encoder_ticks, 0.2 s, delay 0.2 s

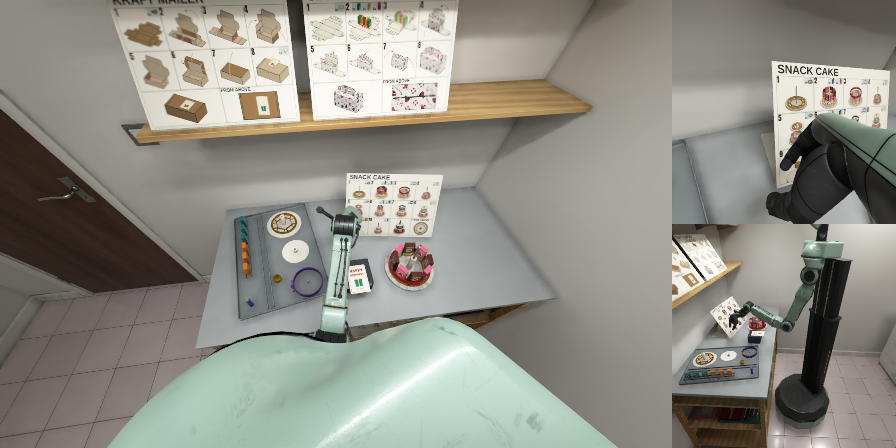R joints 50 13 100 -2 -70 40, 502 -459 956, 41 6 -91, 14 -99 0, 20, tips 19 29 148, 20 83 150, 8 52 89, -14 48 79. Torso joints 728. Base. Head -43 52. Camera 85 -51 1702, 45 -42 -79, -68 -73 0
2622,2200,3187,2028,1248,2501,20,19,29,148,20,83,150,8,52,89,-14,48,79,728,0,0,2048,1560,2639

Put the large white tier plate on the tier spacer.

2473,2234,3088,1862,1299,2765,21,19,29,148,19,84,150,8,52,89,-14,48,79,728,0,0,2048,1559,2639
